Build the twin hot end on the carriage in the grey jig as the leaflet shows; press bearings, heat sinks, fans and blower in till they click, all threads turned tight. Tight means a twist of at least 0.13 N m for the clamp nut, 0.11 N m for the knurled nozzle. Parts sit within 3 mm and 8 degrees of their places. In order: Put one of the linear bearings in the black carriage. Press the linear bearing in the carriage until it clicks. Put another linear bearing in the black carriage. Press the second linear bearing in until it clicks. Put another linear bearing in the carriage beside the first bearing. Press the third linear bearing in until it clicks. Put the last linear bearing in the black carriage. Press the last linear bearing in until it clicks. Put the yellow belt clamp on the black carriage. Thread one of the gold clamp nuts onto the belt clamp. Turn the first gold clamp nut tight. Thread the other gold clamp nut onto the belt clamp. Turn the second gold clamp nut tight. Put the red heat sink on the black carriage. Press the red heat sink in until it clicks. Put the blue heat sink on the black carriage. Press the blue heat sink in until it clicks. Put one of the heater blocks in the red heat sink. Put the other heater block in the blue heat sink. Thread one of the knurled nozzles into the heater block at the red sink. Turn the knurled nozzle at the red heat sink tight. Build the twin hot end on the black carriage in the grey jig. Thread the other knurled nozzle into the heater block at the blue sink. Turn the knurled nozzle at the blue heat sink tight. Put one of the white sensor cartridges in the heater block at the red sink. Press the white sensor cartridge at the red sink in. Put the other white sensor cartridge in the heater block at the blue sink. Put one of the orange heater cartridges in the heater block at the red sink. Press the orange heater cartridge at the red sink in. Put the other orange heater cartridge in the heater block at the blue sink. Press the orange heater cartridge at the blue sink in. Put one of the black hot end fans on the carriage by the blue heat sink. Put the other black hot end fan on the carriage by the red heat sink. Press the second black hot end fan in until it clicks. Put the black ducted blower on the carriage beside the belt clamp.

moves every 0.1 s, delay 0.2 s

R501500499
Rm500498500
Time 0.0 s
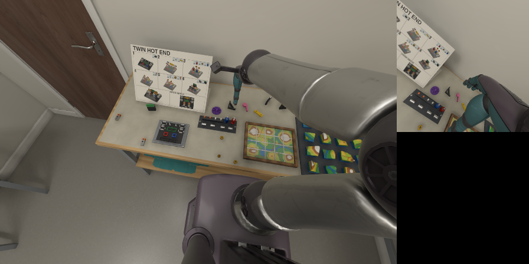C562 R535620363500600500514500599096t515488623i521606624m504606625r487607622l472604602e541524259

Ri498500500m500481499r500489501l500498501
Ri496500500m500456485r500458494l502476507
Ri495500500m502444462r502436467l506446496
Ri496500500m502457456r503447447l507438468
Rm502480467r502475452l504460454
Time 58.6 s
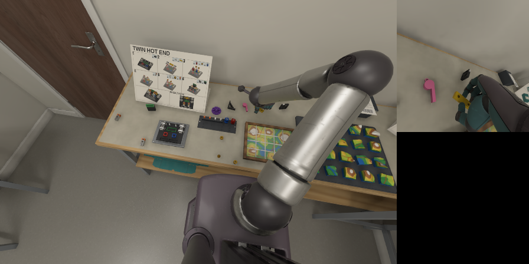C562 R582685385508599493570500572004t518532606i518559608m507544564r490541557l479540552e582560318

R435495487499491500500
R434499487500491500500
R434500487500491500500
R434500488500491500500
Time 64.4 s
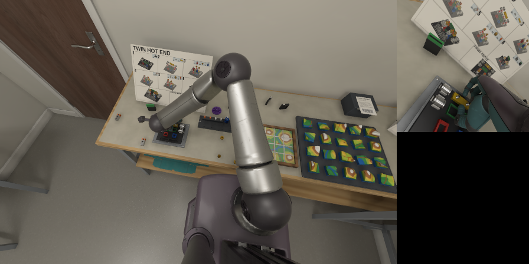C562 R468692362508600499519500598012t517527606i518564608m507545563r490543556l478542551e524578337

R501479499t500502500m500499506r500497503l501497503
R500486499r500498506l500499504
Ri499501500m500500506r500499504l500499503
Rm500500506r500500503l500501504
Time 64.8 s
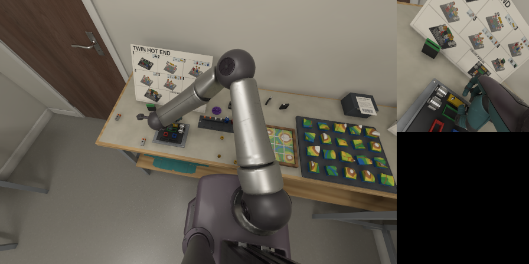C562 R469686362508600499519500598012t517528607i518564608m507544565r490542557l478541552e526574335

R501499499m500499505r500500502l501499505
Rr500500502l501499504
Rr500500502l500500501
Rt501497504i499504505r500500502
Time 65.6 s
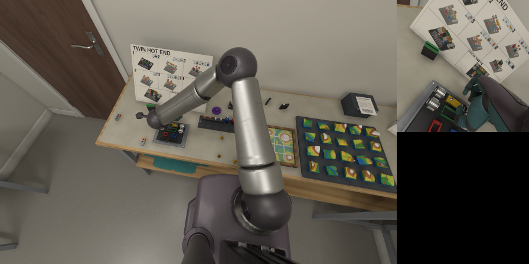C562 R468685362508600499519500598017t518525611i516571615m507543574r490540564l478540558e526573335

Rt497485499i500510499
Rt497493498l500499501
hold
R502497499500499500500t499510501i500495501
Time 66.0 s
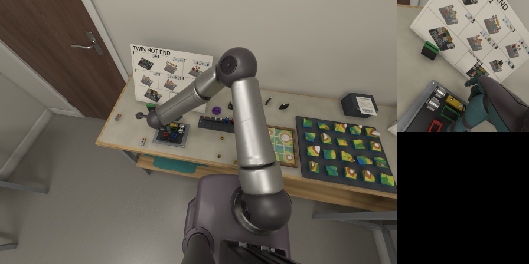C562 R468685362508600499519500598071t516489623i515606624m507543574r490540566l479540559e526573335

R507489497500496500500t500515502i500488501
R514481495501492501500t500515502i500488501
R530480491501486502500e536473491
R544484487501481502500t500504500i500492499e548471488
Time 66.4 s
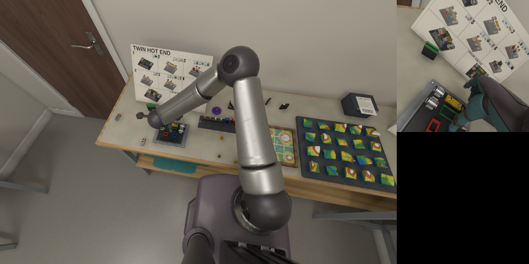C562 R470683362509600499516500599057t515497624i515595626m507543574r490540566l478539560e528572334

R554491485501479502500i500490499
R557495483501478502500t500500498i500490500
R558499483500478502500t500507499i500488500
R558500482500477502500t500510499i500488500e561484477
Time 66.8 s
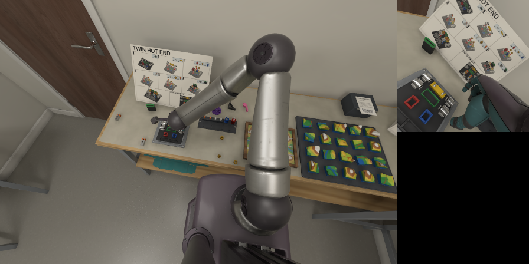C562 R485678358506600502494498600044t515504625i515583625m507543574r490540566l478539560e542562330

R559500483500478502500t500510500i500493500e566489474
R559500482500478502500t500511500i500495500e570494469
R558500483500478502500t500510500e571498464
R558502482499477502500t500499500e572504459
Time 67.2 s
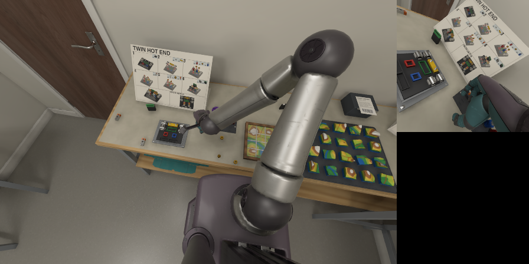C562 R505678353503600504466497594029t515514624i515572625m507543574r490540566l478539560e564555323

R556508484499478502500t501503499i501492498m500500499r500500499l500500499e572514458
R551515485499479502500t500501500i500498500m500500501r499500500l501500500e568524461
R536522490500483502500t501508499i501494499m500500499r500500499l500500499e552531477
R521524494500488502500t500504500i500504501m500500501r500500501l500500501e534531492
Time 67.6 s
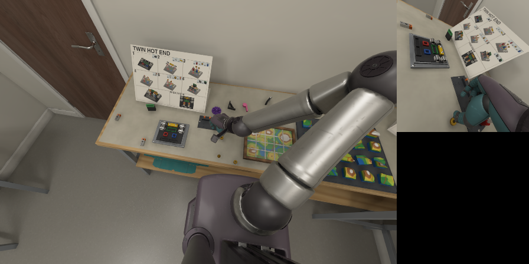C562 R520679350500600503446497584023t515518624i515569625m507543574r490540566l478539560e586556311

R508518497t500503500i500498500r500500499l500501500e517522501
R502509499500498500500i499504501r500500501l500500501e506511502
Ri499502500
hold
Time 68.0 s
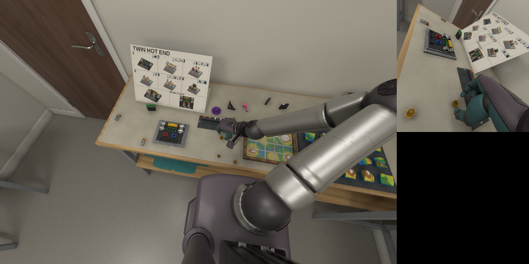C562 R530687348497600503432496573016t515524624i516567625m507543574r490540566l478539560e601566305

hold
Rr500500499
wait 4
R499499500
hold
hold
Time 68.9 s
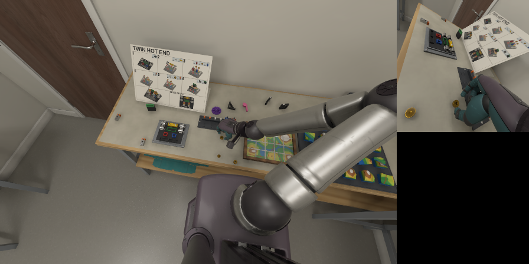C562 R530687348497600503432496574017t515524624i515569625m507543574r490540566l478539560e601566305

R500500499
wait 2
R500506499
R499512499
R499515498
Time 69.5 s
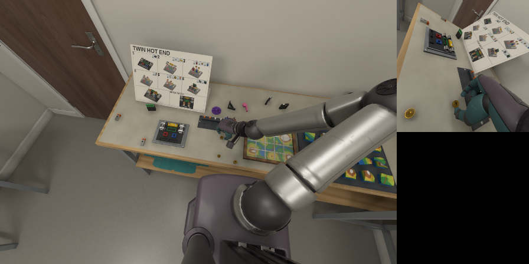C562 R530687348497600503432496574017t515524624i515569625m507543574r490540566l478539560e601566306

R500513498
R500507498
R500503499
hold
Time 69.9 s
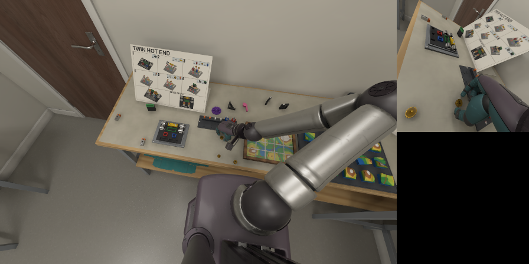C562 R529691348497600503432496573017t515524624i515569625m507543574r490540566l478539560e602571308

R500500499
hold
Rt499504500i500496500
hold
Rt500504500i500496500
Rt500504500i500495500
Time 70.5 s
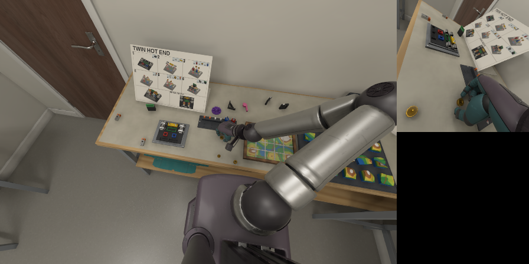C562 R529692347497600503432496574015t515526624i515568625m507543574r490540566l478539560e603572309

Rt500504500
Rt500504500i500495500
Rt500504500i501495500
Rt500504500i501495500
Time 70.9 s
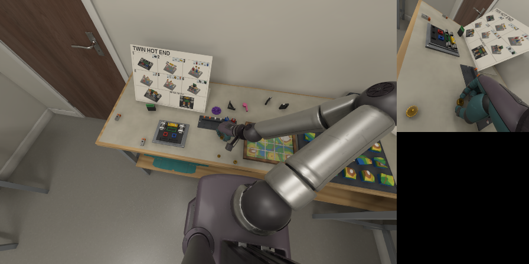C562 R529692347497600503432496574008t515530624i515562625m507543574r490540566l478539560e603572309

Rt500503499i500497499l501500499
Rt501509497i501492497m500500498r500500498l501500498
Rt502515495i502486494m500500497r500500497l501500497
Rt502517494i503485494r500500497
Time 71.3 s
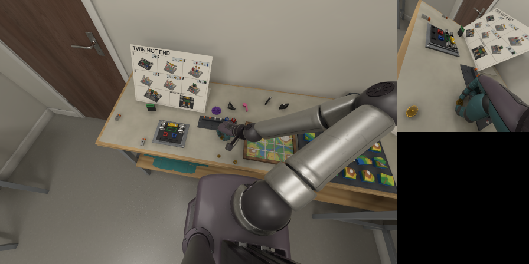C562 R529692348497600503432496574006t515531624i516560626m507543574r490540566l479539560e602572309

Ri503485495m500500497r500500497l501500497
Rm500500497r500500497
Rt502516495m500500497l501501498
Ri502484494m500500497r500500497l500500498
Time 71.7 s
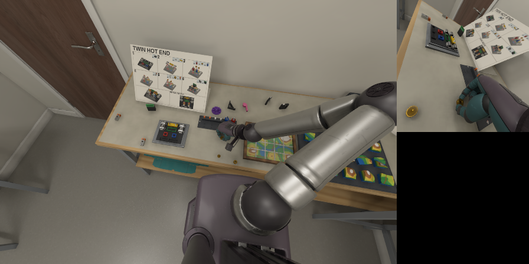C562 R529692347497600503432496574003t515533624i517559625m507543571r490540562l479539556e603572309

hold
Rm500500497r500501497l500500498
R500498499
R501489500t504515496m500500497l500501498
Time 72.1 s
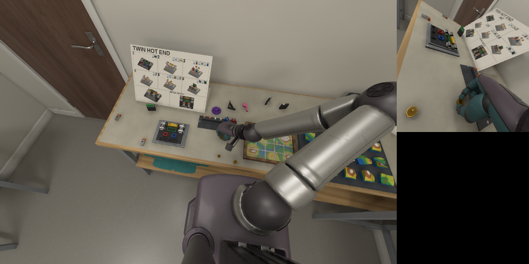C562 R529692347497600503432496574003t514533624i517559625m507543567r490540559l479539554e603572309

R503478501500502500500
R511466505500505500500t504515495m500501498r499501499l500501499
R520459510500508500500
R530456515500510500500
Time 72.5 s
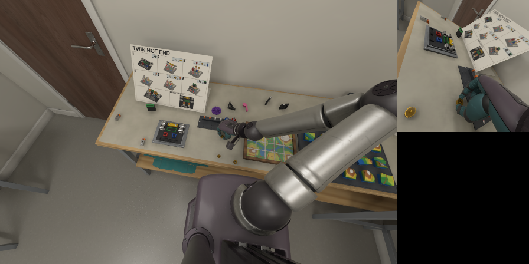C562 R530688348497600503433496574003t515533624i517559625m507543564r490541557l479540552e602569307

R535456517500511500500i501484494m500501499r500501499l500501499
R538457519500511500500
R537461519500511500500
R533473517500509500500
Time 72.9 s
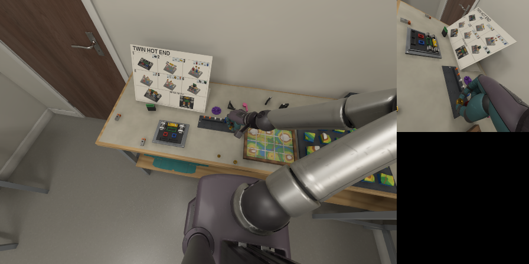C562 R541672353498600503443496582004t516533624i516559625m507545563r490542556l478541551e598553294

R527485514501508500500
R517494508
hold
hold
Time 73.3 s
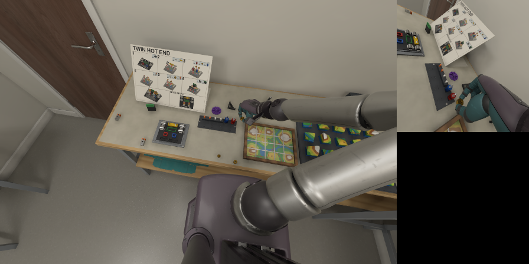C562 R552663360498600504453496588004t516533624i516559625m507545563r490542556l478542551e594546284

hold
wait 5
B499502500
R500500499 B497509500
B494519500
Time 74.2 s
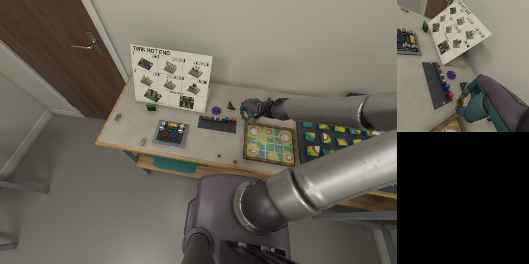C562 R553663360498600504453496588004t516533624i516559625m507545563r490542556l478542551e594546283

B491529500
B489538500
B486546500
B484552500
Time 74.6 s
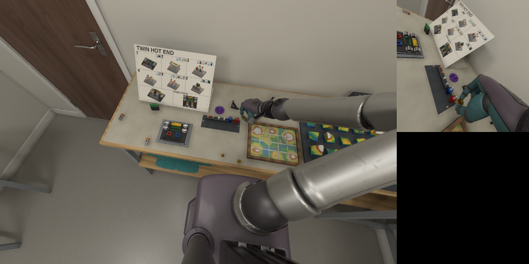C562 R554665358498600504453496588004t516533624i516559625m507545563r490542556l478542551e592548280

B482557500
B482561500
B481564501
B480565501
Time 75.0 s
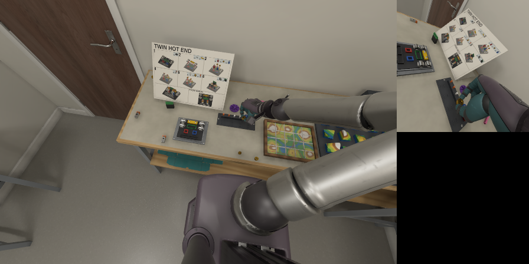C562 R551665358498600504453496588004t516533624i516559625m507545563r490542556l478542551e592547281

B480565500
B481563500
Rt501515495r500501500 B482559500
B484554500
